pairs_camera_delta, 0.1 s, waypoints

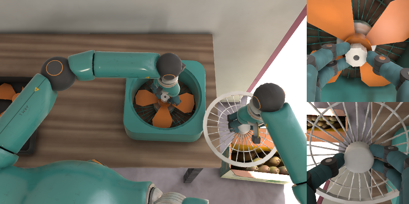R 274 73 1025, 0 35 94, -100 -1 1, 31, tips 0 -25 145, 12 23 146, -12 25 146. L 41 -17 1148, -1 35 94, 74 63 -23, 18, tips 0 18 145, 12 -18 146, -12 -17 146. Base. Camera 1156, 0 -35 -94

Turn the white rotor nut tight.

R: position x=+0 y=+0 z=-1 grip=-14 thumb thumb_x=+0 thumb_y=+32 thumb_z=-14 index index_x=+0 index_y=-26 index_z=-11 middle middle_x=+0 middle_y=-29 middle_z=-13 | L: position x=+0 y=+0 z=+0 rotation rx=+0.4 ry=+0.4 rz=+0.9 grip=+7 thumb thumb_x=+0 thumb_y=+4 thumb_z=+0 index index_x=+0 index_y=-4 index_z=+0 middle middle_x=+0 middle_y=-5 middle_z=+0 | base forward=+0 left=+0 turn_left=+0.0
